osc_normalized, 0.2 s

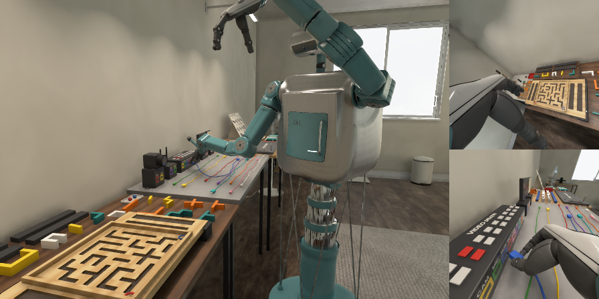R 247 -747 48, 36 -49 -80, -84 -55 -4, 5, tips 23 33 124, 15 60 125, 7 46 62. L 559 99 574, 0 0 -100, -100 0 0, 96, tips 15 12 123, 21 -106 124, 4 -106 125. Base. Camera 1066 794 436, -55 -81 -18, -83 56 0

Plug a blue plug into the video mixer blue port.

[0.000, 0.000, 0.000, 0.000, 0.000, 0.000, 1.00, -0.012, -0.008, 0.002, 0.000, 0.000, 0.000, 0.000, 0.000, 0.000, 0.000, 0.000, 0.000, 0.000, 0.000, 0.000, -1.00, 0.000, 0.000, 0.000, 0.000, 0.000, 0.000, 0.000, 0.000, 0.000, 0.000, 0.000, 0.000]
